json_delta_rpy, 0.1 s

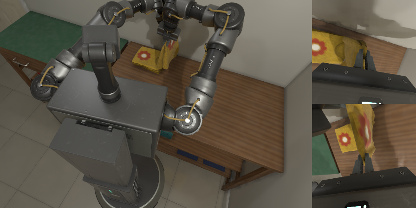R 576 -96 263, 24 11 -97, -12 -98 -14, 8. L 712 -108 263, 24 -40 -89, -12 -92 38, 8. Base. Camera -260 -200 942, 53 8 -84, 22 -97 4

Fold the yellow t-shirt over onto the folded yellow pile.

{}
